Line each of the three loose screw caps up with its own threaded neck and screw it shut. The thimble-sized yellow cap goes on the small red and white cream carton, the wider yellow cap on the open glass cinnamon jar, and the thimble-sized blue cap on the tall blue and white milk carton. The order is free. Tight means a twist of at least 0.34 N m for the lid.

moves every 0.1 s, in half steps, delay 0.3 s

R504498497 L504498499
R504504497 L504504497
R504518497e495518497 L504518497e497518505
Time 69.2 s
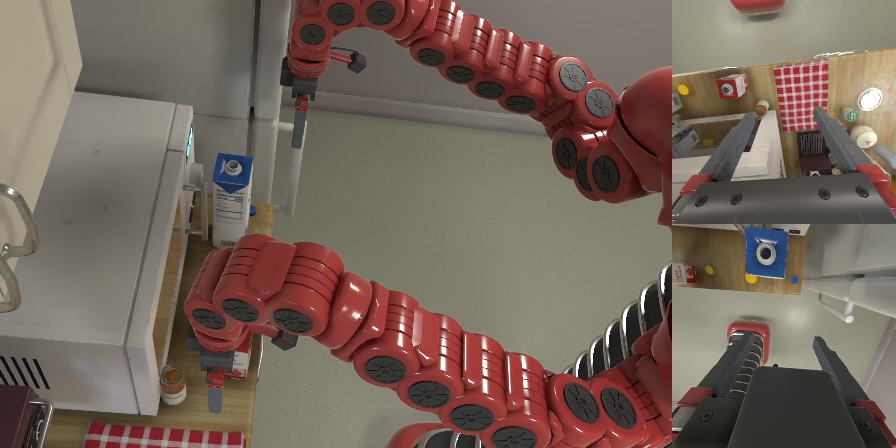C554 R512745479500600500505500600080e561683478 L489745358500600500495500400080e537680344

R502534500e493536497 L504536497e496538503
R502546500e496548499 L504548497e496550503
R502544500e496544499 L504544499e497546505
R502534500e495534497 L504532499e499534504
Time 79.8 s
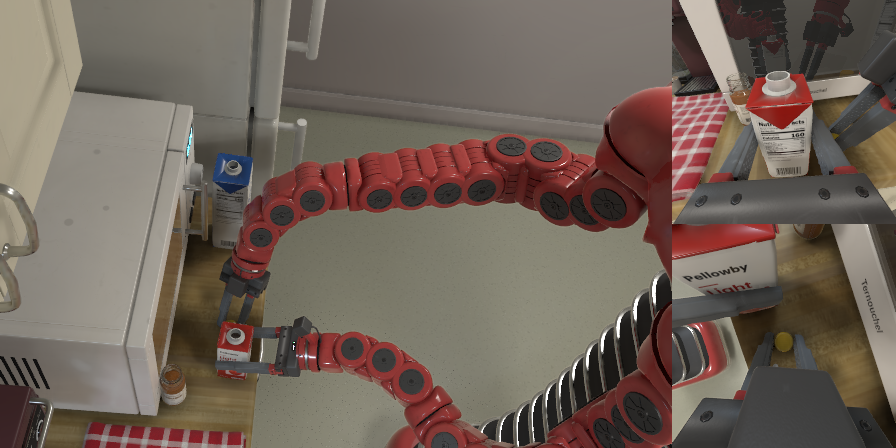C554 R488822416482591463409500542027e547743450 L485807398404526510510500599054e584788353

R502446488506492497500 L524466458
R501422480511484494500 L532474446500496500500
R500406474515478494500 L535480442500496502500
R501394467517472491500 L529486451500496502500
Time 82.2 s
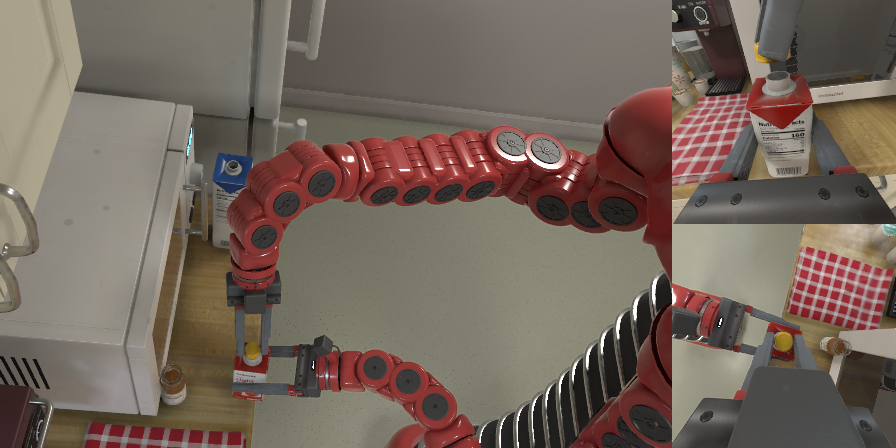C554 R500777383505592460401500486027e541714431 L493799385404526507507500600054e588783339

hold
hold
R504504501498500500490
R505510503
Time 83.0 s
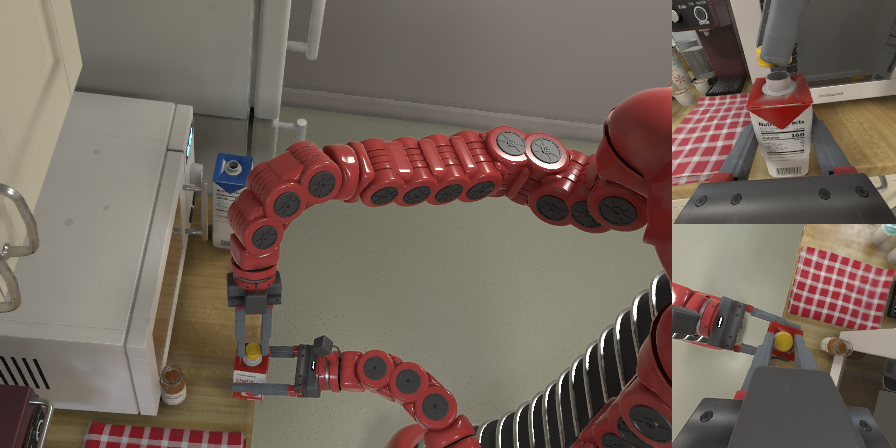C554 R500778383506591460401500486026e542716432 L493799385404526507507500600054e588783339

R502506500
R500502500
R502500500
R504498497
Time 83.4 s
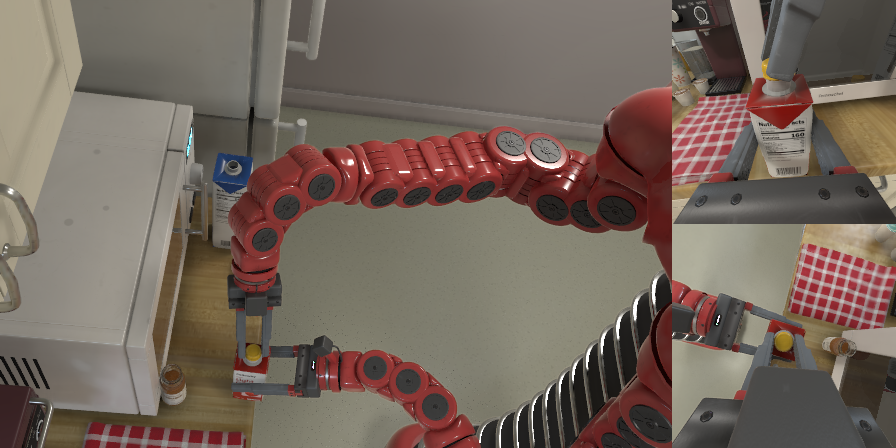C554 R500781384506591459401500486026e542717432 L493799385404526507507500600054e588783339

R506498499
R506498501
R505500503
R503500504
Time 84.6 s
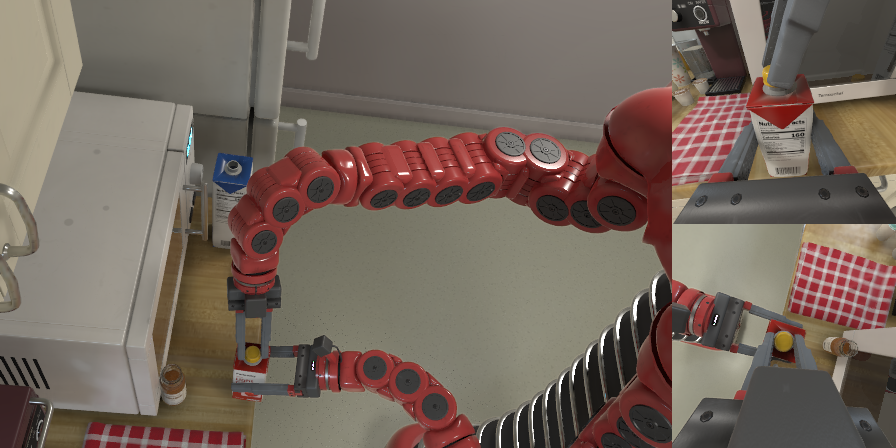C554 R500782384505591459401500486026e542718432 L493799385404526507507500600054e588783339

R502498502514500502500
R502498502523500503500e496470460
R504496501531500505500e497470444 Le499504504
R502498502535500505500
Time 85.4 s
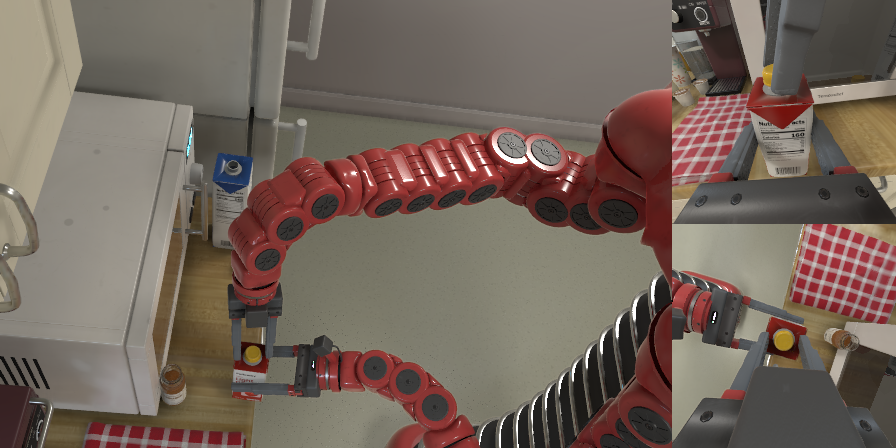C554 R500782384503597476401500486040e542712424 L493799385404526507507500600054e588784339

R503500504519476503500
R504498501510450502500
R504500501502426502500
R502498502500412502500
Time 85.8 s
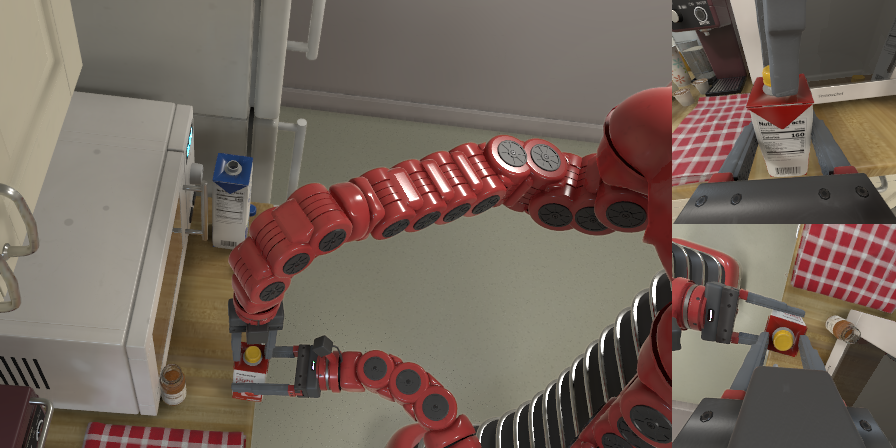C554 R500783384501600496401500486040e542710412 L493799385404526507507500600054e589784339

R502498502500408500500
R502496502500406500500
R504496499500414500500
R504498501500424500500
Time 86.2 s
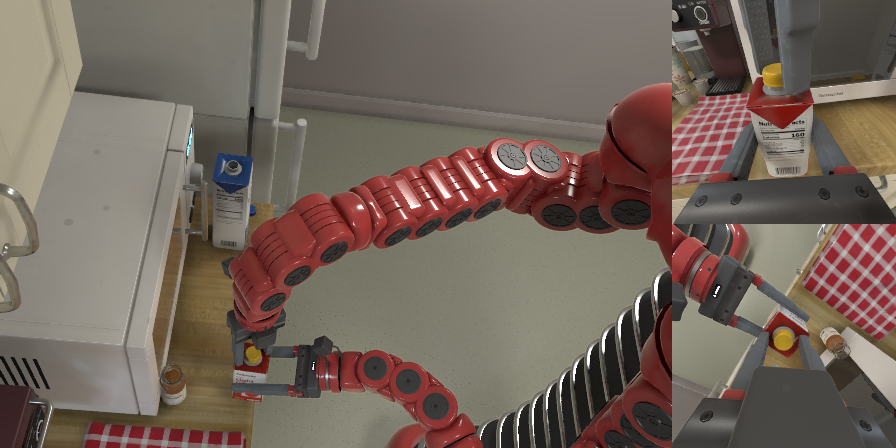C554 R500783385500600500414500449040e543710410 L493799385404526507507500600054e589783340

R504498501500452500500
hold
hold
R502498500500500500460
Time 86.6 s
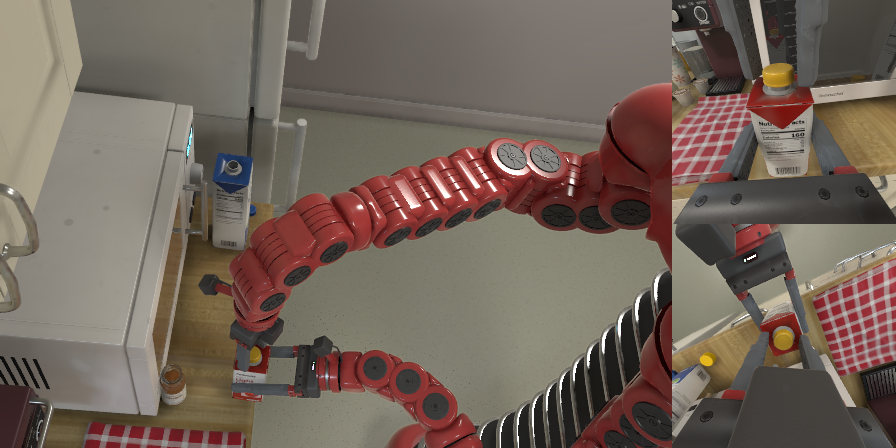C554 R500783384500600500453500412040e543710410 L493799385404526507507500600054e589783340

hold
hold
R504496501
hold
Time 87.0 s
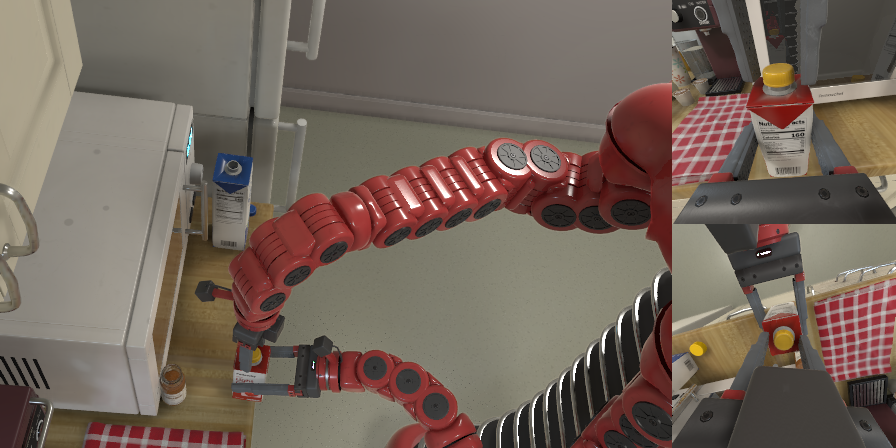C554 R500783385500600500462500408040e543710410 L493799385404526507507500600054e589783340

hold
R504498501500502502500
R502498500500518502500
R504498501500540500500
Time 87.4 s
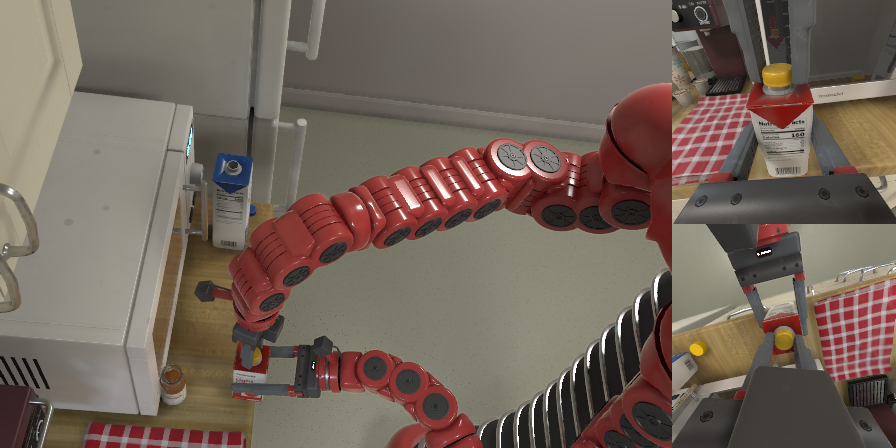C554 R500783385500600500462500408026e543710409 L493799385404526507507500600054e589783340

R502498502498574500500
R504498499498604500500
R502498500500622500500
R504498499500630500500
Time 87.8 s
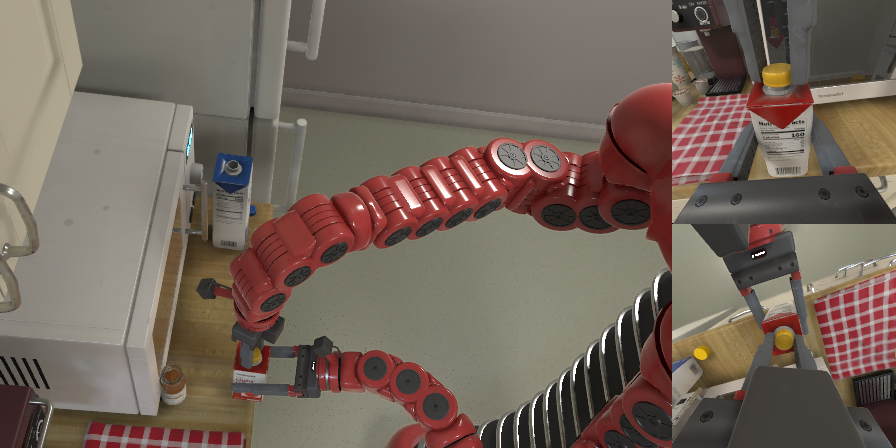C554 R500783385500600500453500412026e543710409 L493799385404525507507500600054e589783340

R502498500500632502500
R502498500500632502500e500498498
R502498502500632502500
R502498502500632500500
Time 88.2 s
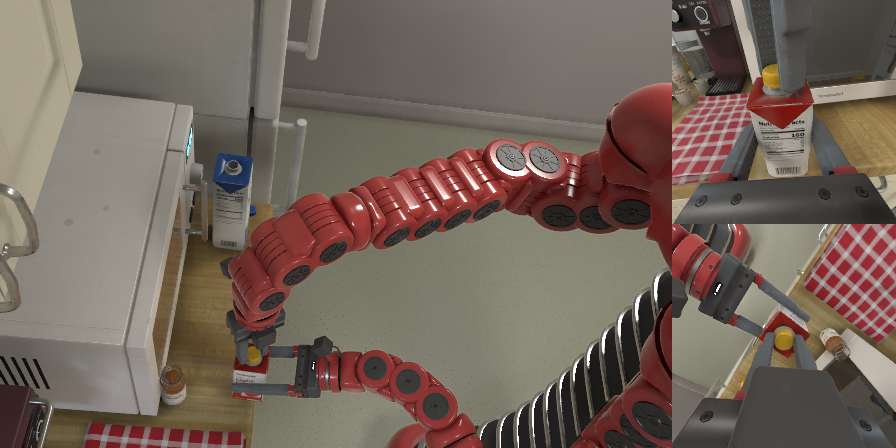C554 R500783385501600500407501463026e543711410 L493799385404526507507499600054e589783340

R502496502500632500500
R502498500502632500500e497490494
R502498500502632502500
R502498502502632502500
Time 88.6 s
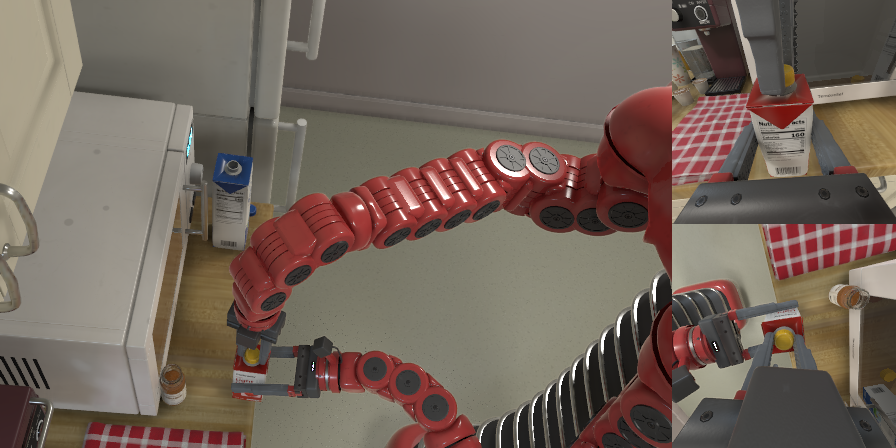C554 R500783385500600499410500543026e543711410 L493799385404526507507499600054e589784339

R502496502502632500500
R503498504500630500500
R502498502500622500500e495498497
R502498502502614502500e500508498
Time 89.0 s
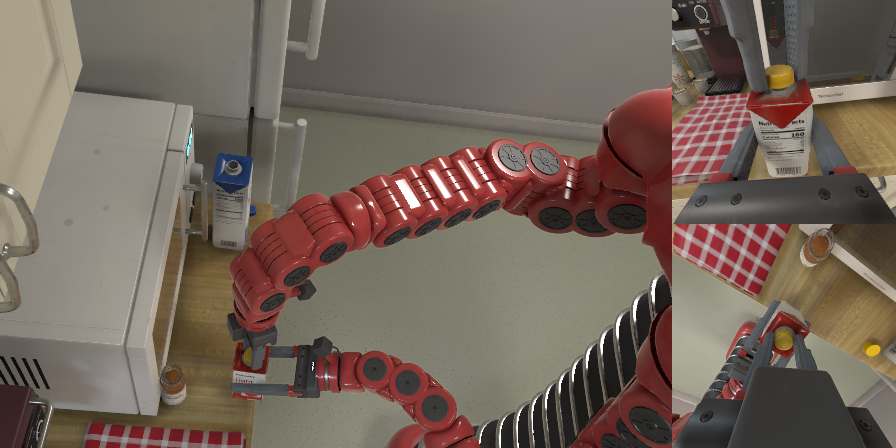C554 R500784384500600500470500595026e543709410 L493799385404526507507499600054e588784339

R504498501502612502500
R505500503502614500500
R502498502500616500500e496506499
R503498504500610500500
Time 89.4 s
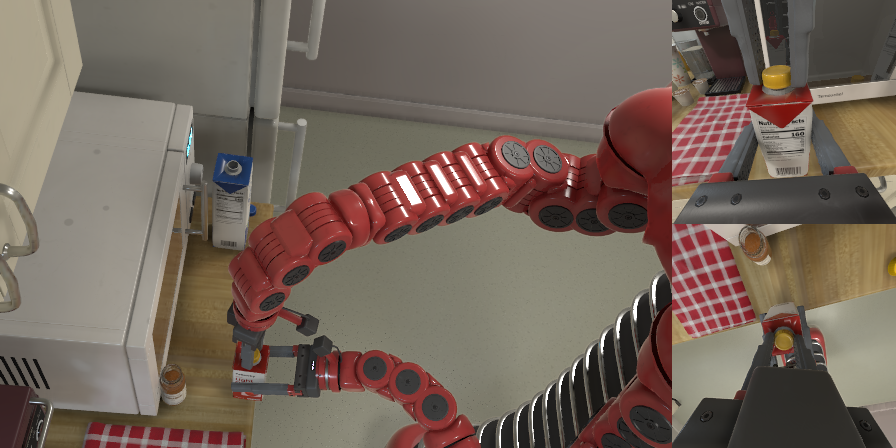C554 R500784384500600499545500590026e543708410 L493799385404526507507499600054e588784339

R505498503500606500500e498508502
R505498503500606500500
R504498501500610500500e497490494
R504498501502602500500e497506496
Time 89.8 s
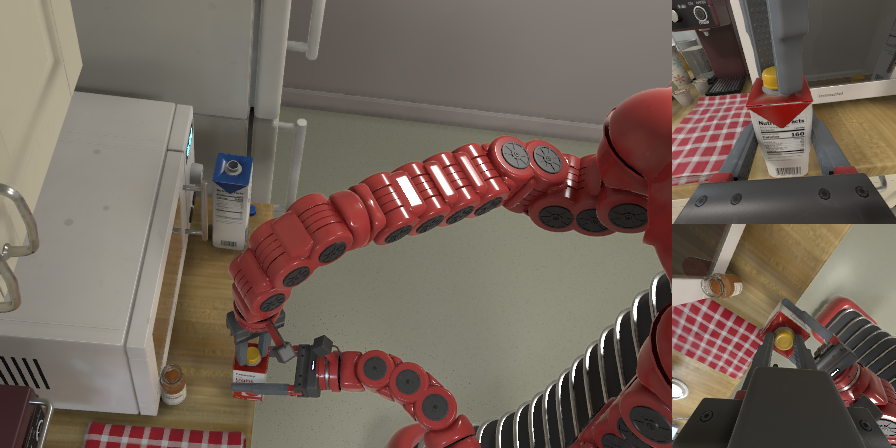C554 R500784384500600500592500539026e543708410 L493799385404526507507500600054e588784339

R504498501500584500500e496522501
R504498501500556500500e496532501
hold
R504498499500514500500
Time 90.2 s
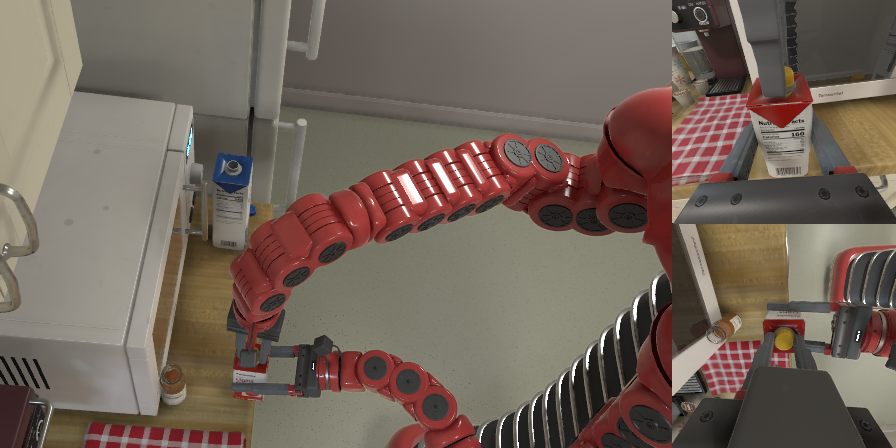C554 R500784384500600500597500474026e543707409 L493799385404526507507500600054e588784339

R504498501 L502496498500492500500
L502496500
hold
hold
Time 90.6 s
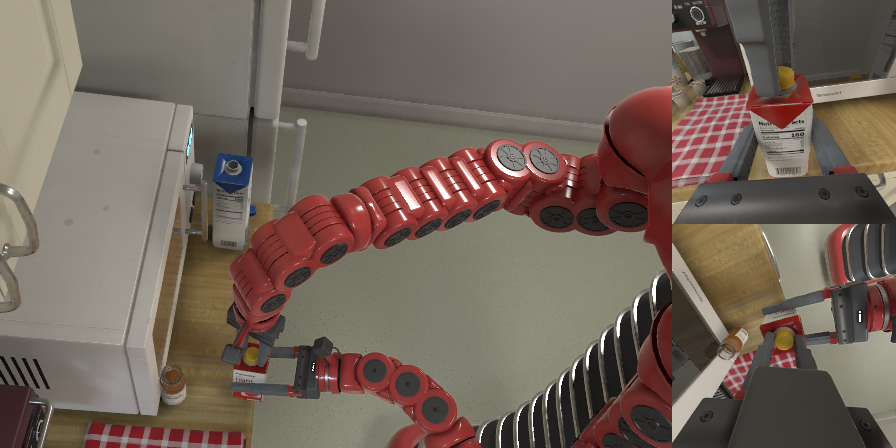C554 R500784384500600500588500453026e543711410 L493799385404526509510500600054e589783338

hold
R502496502500504500521 L502496498500494500500
hold
hold
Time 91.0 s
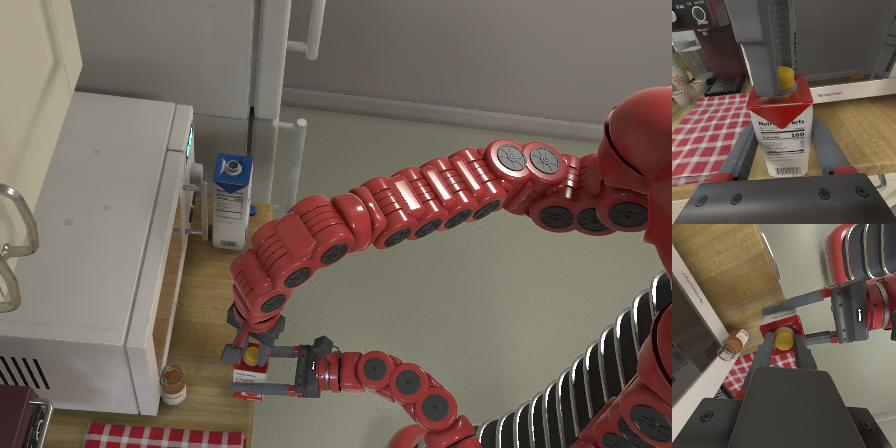C554 R500784385500600500588500453026e543710410 L493799385404526508508500600054e589783339

R504498499
hold
R504490499
R505484503 L502496502500502500500
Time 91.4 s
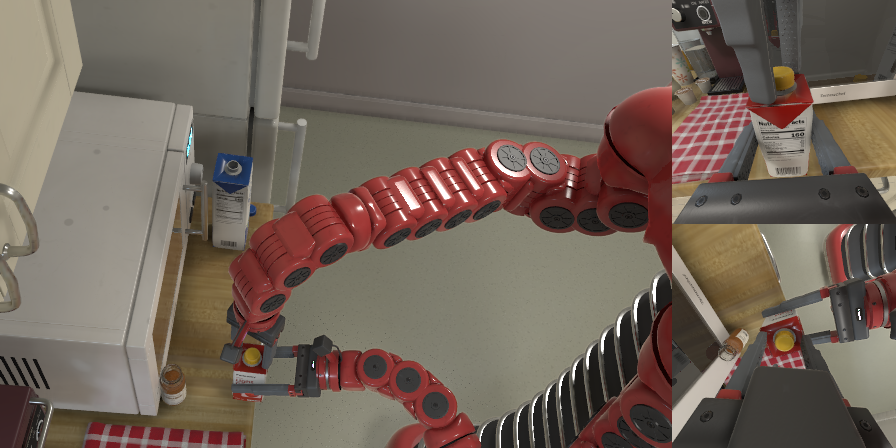C554 R500784385500600500588500452047e543710410 L493799384404526505505500600054e588784340

R504478510496496501500
R505480521492492501500 L502496502500502500500
R510488537486484502500e508514564
R515502554482480503500e516510589
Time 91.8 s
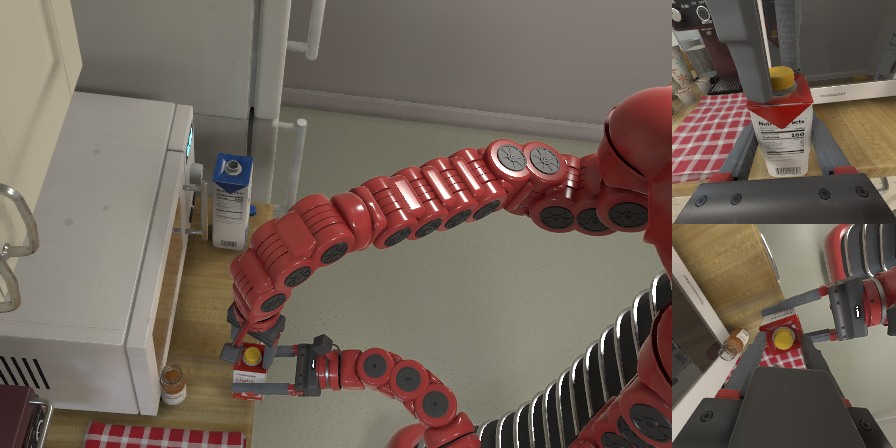C554 R500783385500600500587500451047e543710410 L493799385404526505506500600054e588784340

R521522572478472503500e523528608 Le500502500
R520532578474470504500
R519530568477472506500
R515524554481478505500e523554569 Le498502502
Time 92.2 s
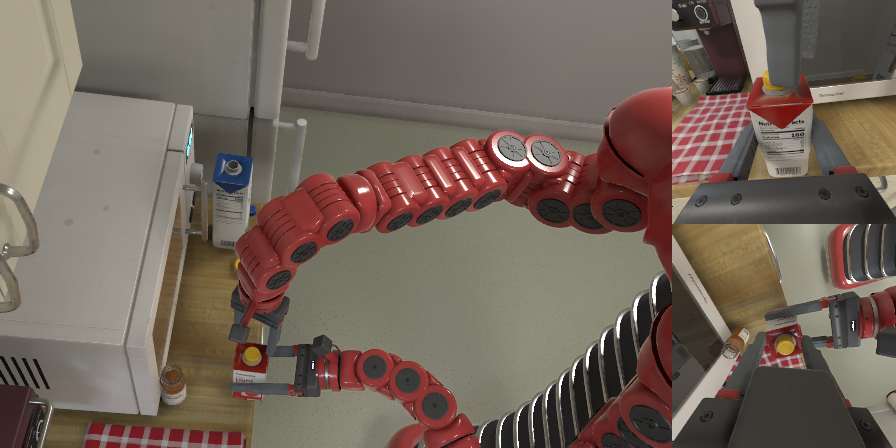C554 R501781390499600494591498459047e545711420 L493799385404526506507500600054e588784340

R512516541485482504500e519558546
R510514537486484504500e518572524
R513520543485482506500e522586509 L501498504
R515526556483478507500e524584512 L498498512
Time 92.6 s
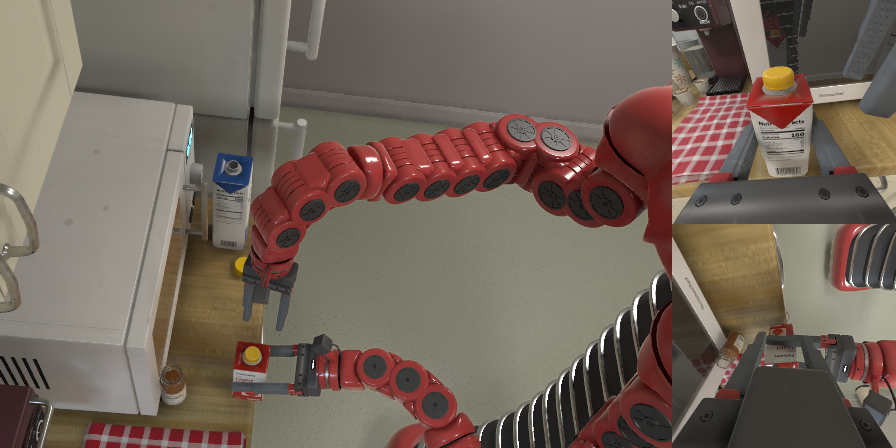C554 R504787402498598480597497475047e551719437 L493799385404526506507500600054e588784340

R519534568479476509500e525574530 L494500525500502502500
R520538578478472512500e525560555 L487500547
R523538581476470514500 L480504568500504500500
R522538586476470518500 L475506583500504500500
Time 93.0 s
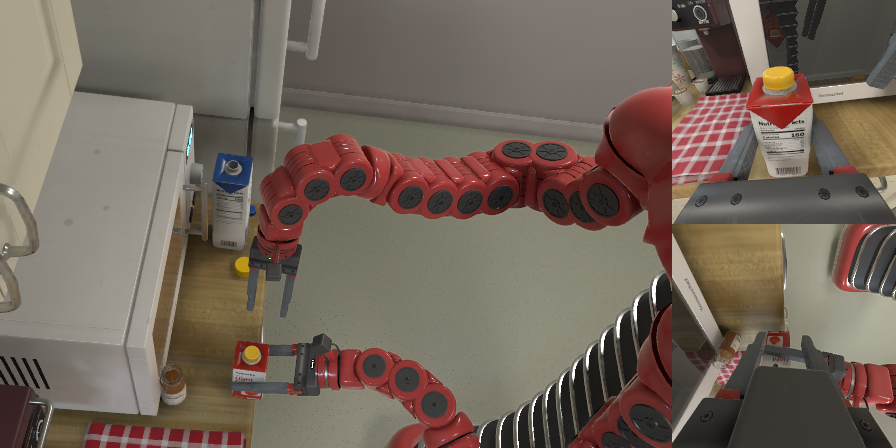C554 R505790410497595469599499487047e555733441 L493799386404526506507500600054e588784341

R518536588479474522500 L475512585
R512534591484482525500 L481518572500502500500
R503530595491492530500 L488518554
R493526600497502535500 L496524529500502498500
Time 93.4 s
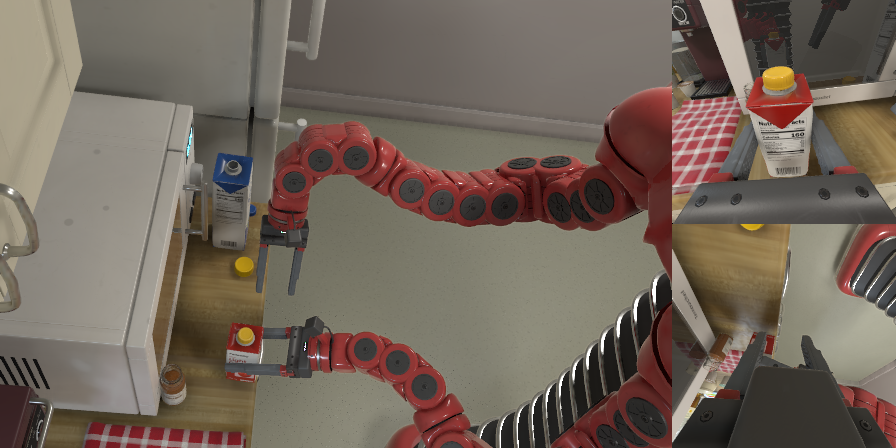C554 R508797425495589455600507504047e560743452 L489800396404525508509500600054e585786350

R488524603504510538500 L500520512
R486522607506514540500 L502514498
R485522610506516540500 L502508498
R483522610506518540500
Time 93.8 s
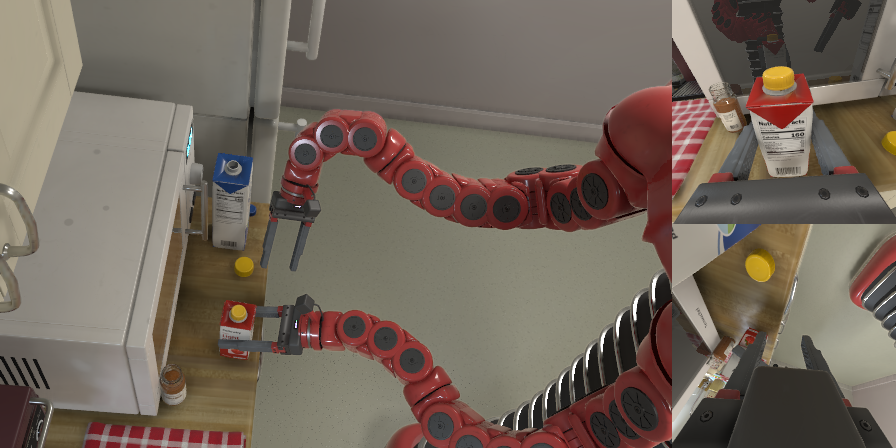C554 R509803442483583448596526510047e566752461 L486805408404526509510500600054e583788362

R481518612505518542500
R483518610505518542500
R484516606503516542500
R485514598502516538500
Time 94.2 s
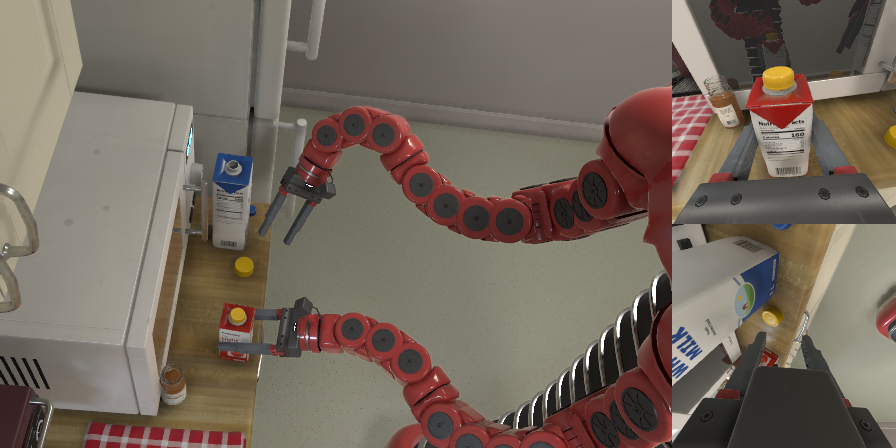C554 R506808462459578453588548502047e573761465 L485807407404526510510500599054e584789362

R487510583501514532500
R491506560502510524500
R496502537501506516500
R497496519502504510500
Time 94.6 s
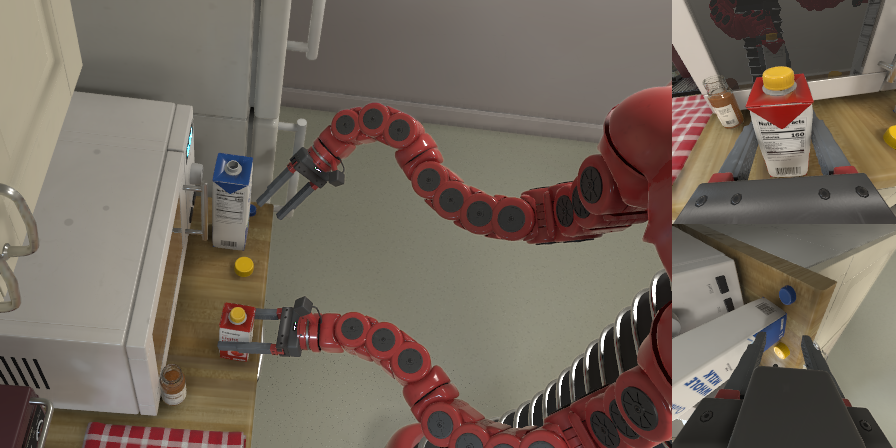C554 R502811482436565459573568495047e582769475 L486807408404526510510500599054e584789362

hold
R502496498
hold
hold
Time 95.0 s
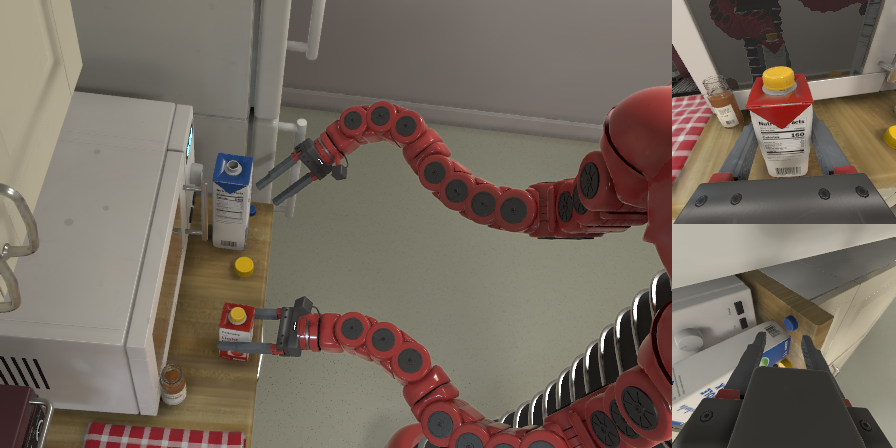C554 R501813491427558463564576493047e587772481 L485807408404526510510500599054e584789362

hold
hold
R501496494
hold
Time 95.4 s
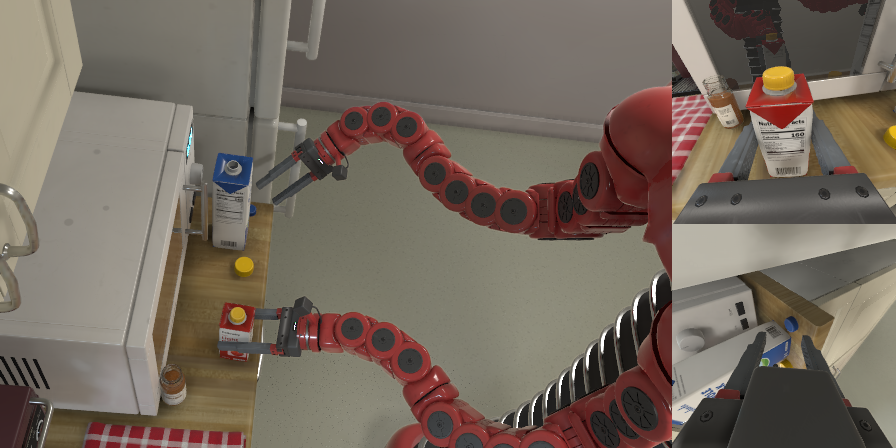C554 R501812491427557463564577492047e587772481 L485807408404526510510500599054e584789362

hold
hold
L502498498500500502521
hold
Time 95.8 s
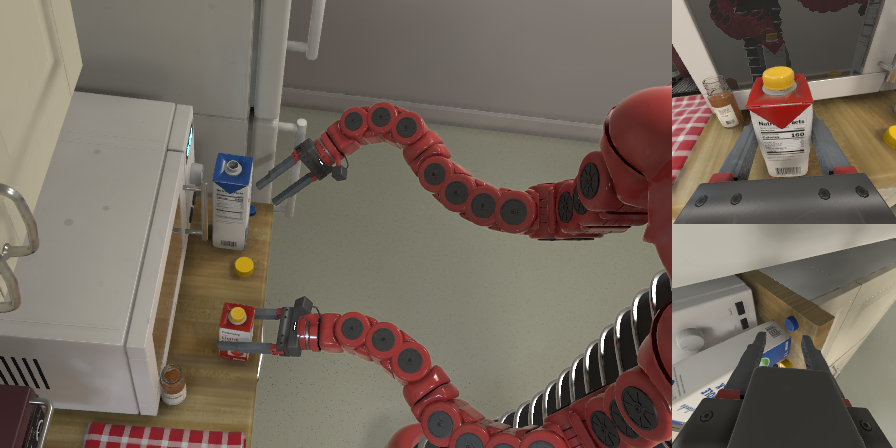C554 R501812491427557463564577492047e586772481 L485807408404526510510500599054e584789362

hold
hold
hold
L508496499
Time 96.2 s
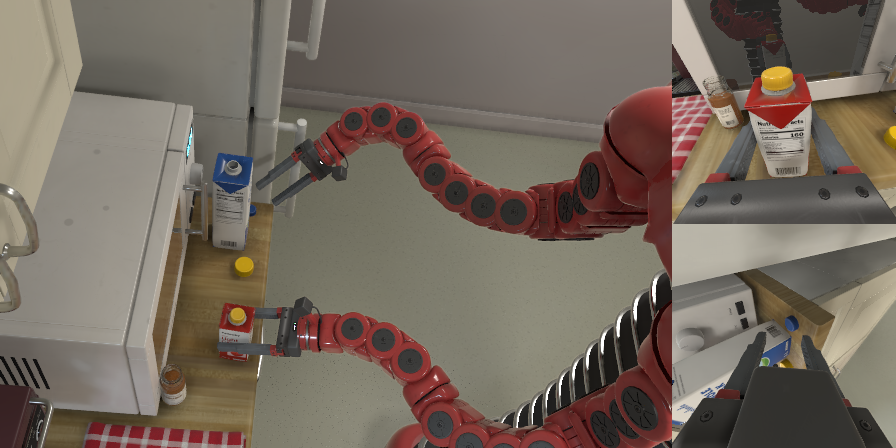C554 R501812491427557463564577492047e586772481 L485807408404526510510500599065e584789363

R502498498502498502500 L518492497
R504496497507494503500 L538488494
R504496497511492506500 L555484491
R502496498511492506500 L571482489
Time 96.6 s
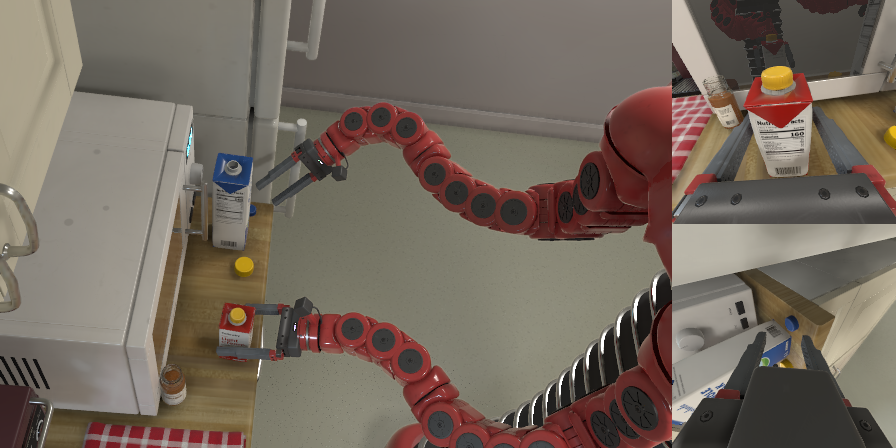C554 R501812491427557463564577492047e586772481 L486807408404525510510500599075e584789362

R501498496511492504500 L582476493502500500500
R502498498520486509500 L576472504505500503500
R502498498533474517500 L563472525507500509505
R502498500553460526500 L537468555513502516500
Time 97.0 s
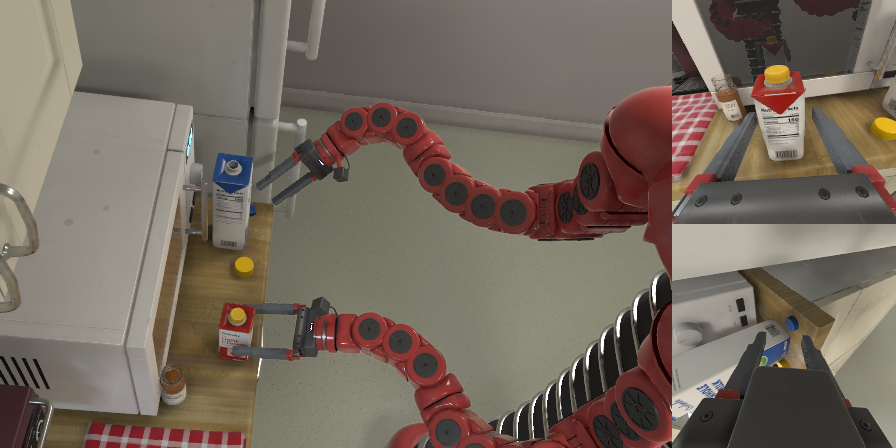C554 R501812490427557463562579499047e586773480 L494805407404526510511500599075e588789358

R502496500568448534500 L517468580518502522500
R502496498577440539500 L499468599522504525500
R502496500581436542500 L495466612524506527500
R500496500581436542500 L493466612522506523500
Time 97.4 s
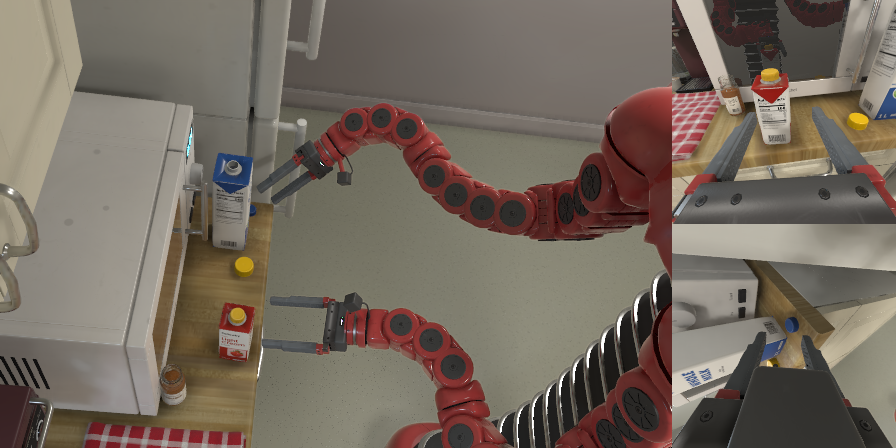C554 R501813490427557463553582522047e586773481 L506800411403521512511496599075e593790358

R502496498581436542500 L493462610517504516500
R501496496581436542500 L494458602507502503500
R502496498581436542500 L495452594498498490500
R500496498575442537500 L495448584488496478500
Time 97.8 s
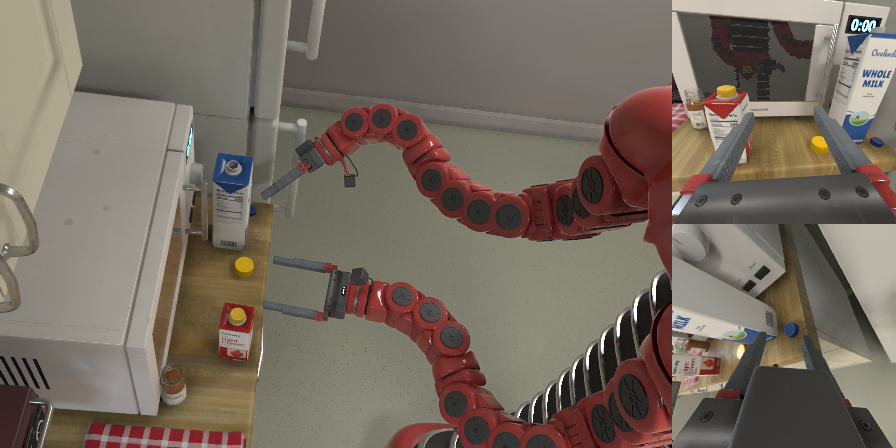C554 R501813491427557463515566574047e586775481 L505795430401504516515484598080e594793374

R502496500564452533500 L494448578483494470500
R502496498544468521500 L494446576481494467500
L493444574480494465500
R502496498507494503500 L497446569481496467500
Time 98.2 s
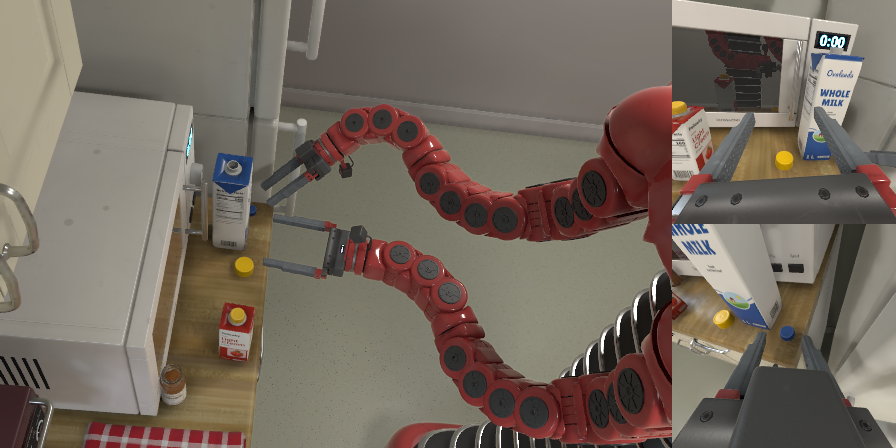C554 R501813490427557463469521593047e587777481 L503787448401506515514483598080e595786394

L499450561483496468500
L501464544486496476500
L503472532491498483500
L502484516494500491500
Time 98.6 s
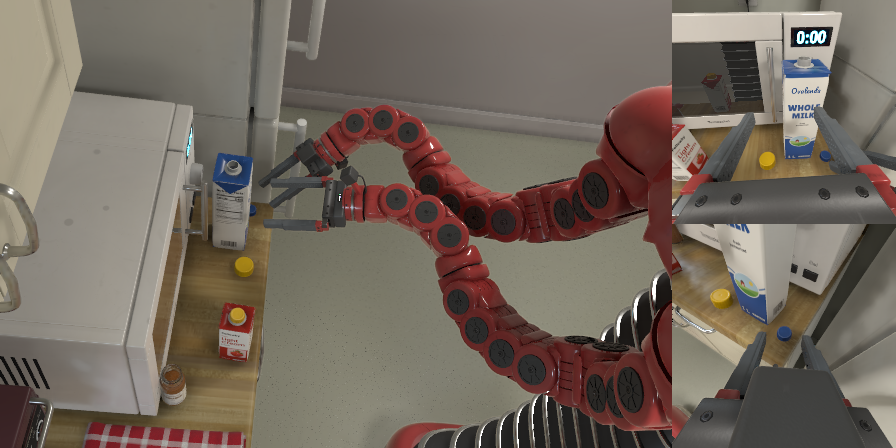C554 R501812490427558463455500589047e587778481 L502778462404528509508493599080e594769414

hold
L502494500
hold
hold
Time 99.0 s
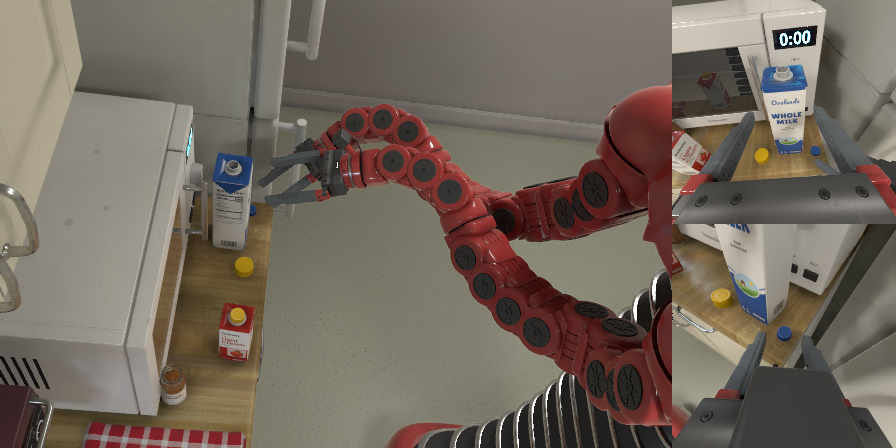C554 R501812491427558463455500589047e587778481 L501773469409540505506500600080e594755426

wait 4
L502494498
hold
hold
hold
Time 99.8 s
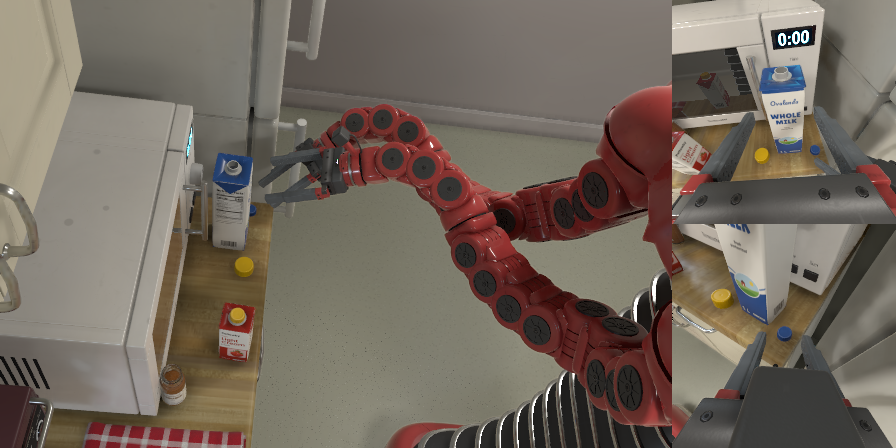C554 R501812490427558463455500589047e587778481 L501773469409541506506500600080e594754427

R493506495 L493502497
R482514491 L481508497
R472526486 L465516499
R465530483 L453524499
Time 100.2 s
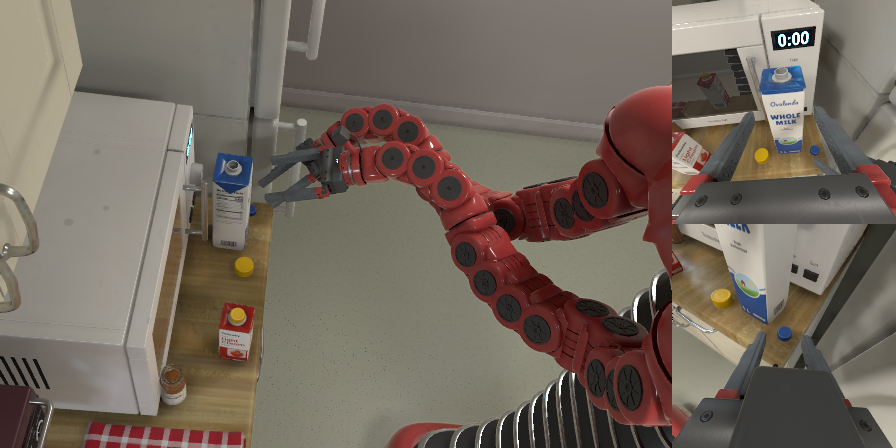C554 R501812490427558463455500589047e587778481 L501772469409541506506500600080e594754427

R469532481 L449526500
R473526484 L451524500
R484520486 L453522499
R489510492 L456516501
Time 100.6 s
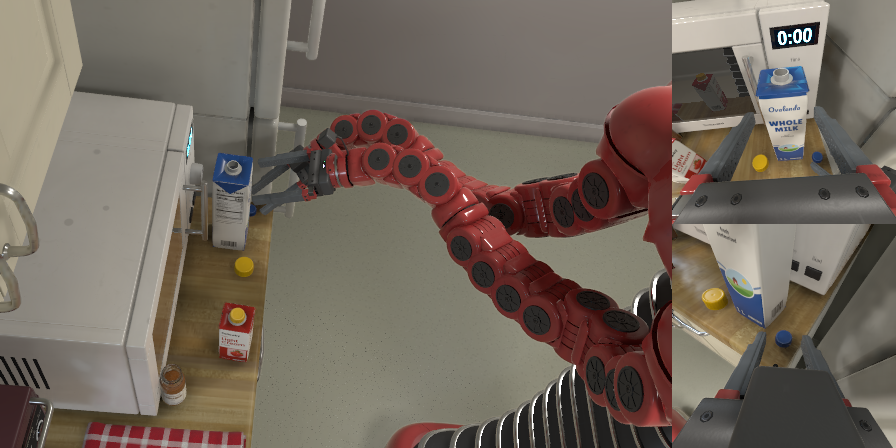C554 R495817488427557463454500589047e584777482 L494776470409540505506500600080e592751429

R495504495 L464514500
L473508498
L488502498
hold
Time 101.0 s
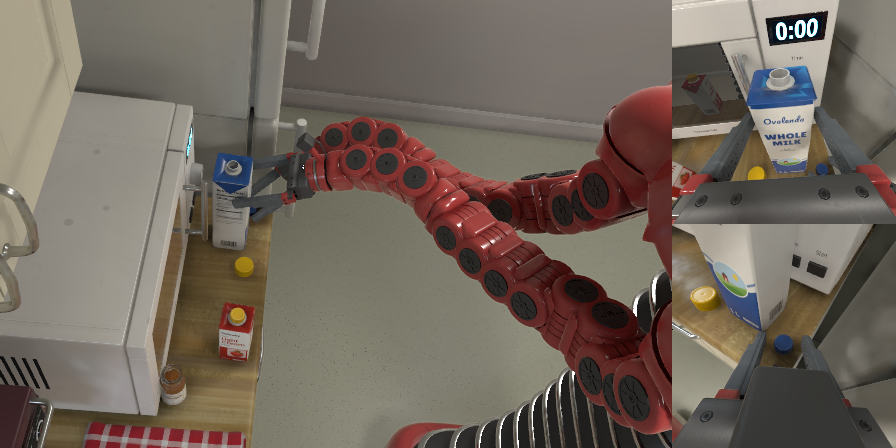C554 R492821486427557463455500589047e582777482 L486780470409540505506500600080e585747431

hold
R502496498500500500494 L503496495502500500494
hold
hold
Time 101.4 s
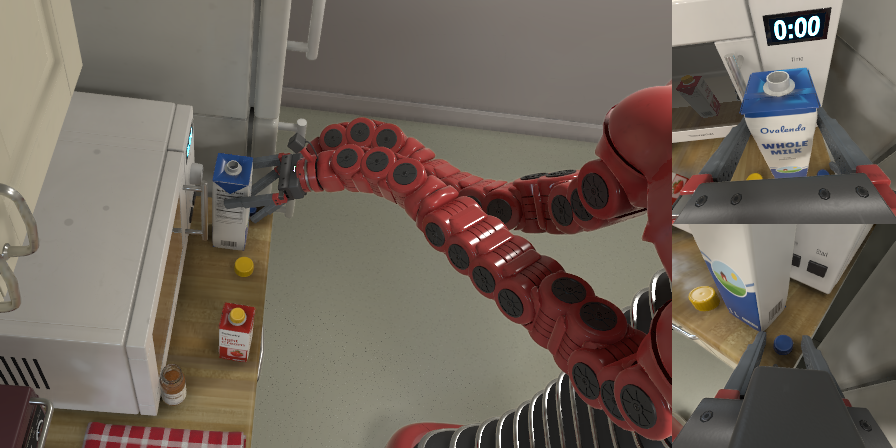C554 R492822486427558463455500589047e582777482 L483781471409540505506500600080e580744431

L503498495500502500494
R502496498500500502494
L504498497500500500494
R502496498500500500494
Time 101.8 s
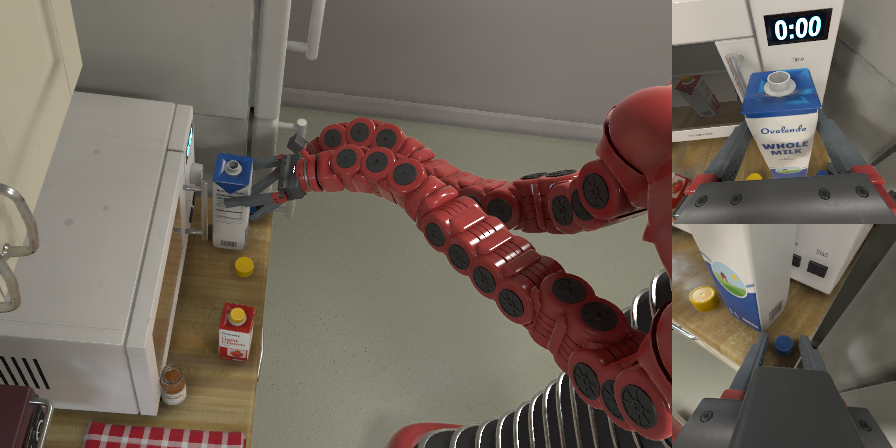C554 R492822486427558463455500589041e582777482 L483781471409540506506499600068e580744431

L503496495500500500494
R502498498500500500494
hold
R502498498500500500494 L504496497500500500494
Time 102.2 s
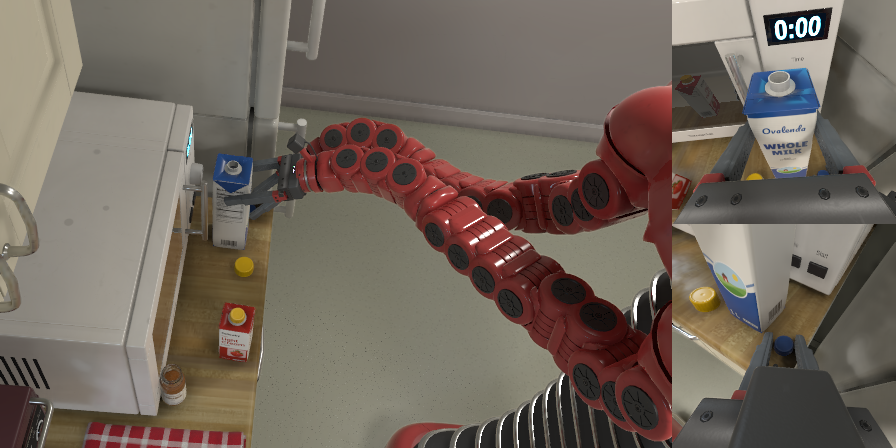C554 R492821486427557463455500589029e582777482 L483781471409540506506500600064e580744431

R502498498
hold
L503498495
hold
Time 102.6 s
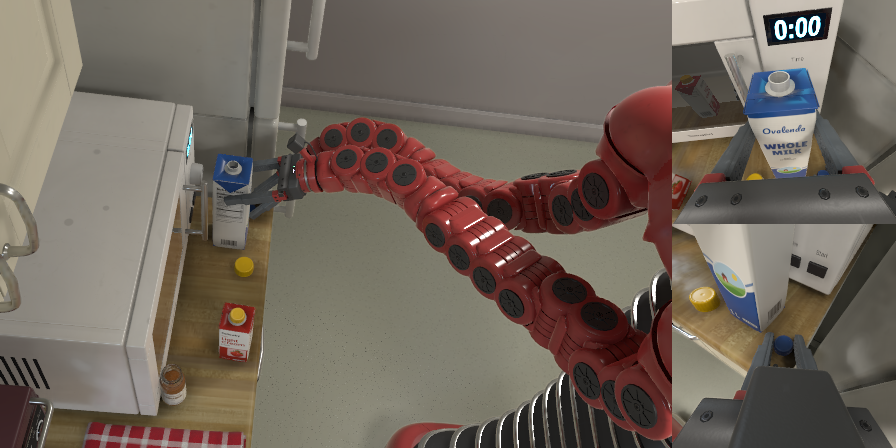C554 R492821486427557463455500589027e582777482 L483781471409540506506500600064e580744431

hold
L503492495
L505486495
L510476488500496500500
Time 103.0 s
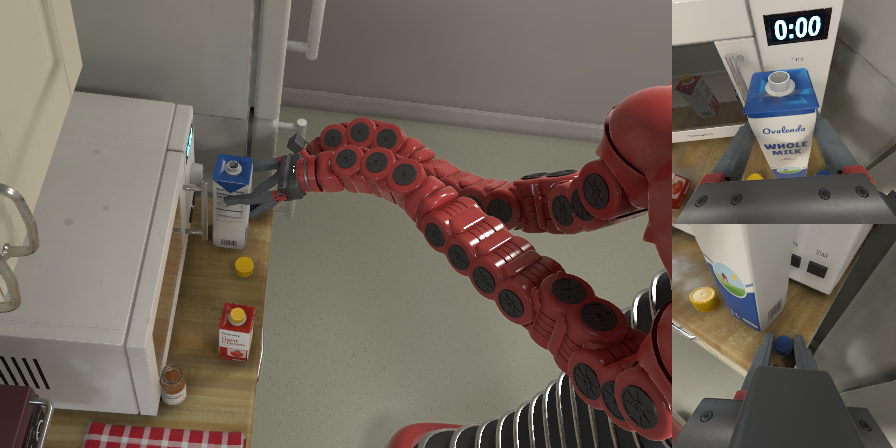C554 R492821486427557463455500589027e582777482 L483781471409540506506500600064e580744431

L521464480500492500500
R504498497 L537458462500484502500
L552460443501476504500
L569462422501466504500
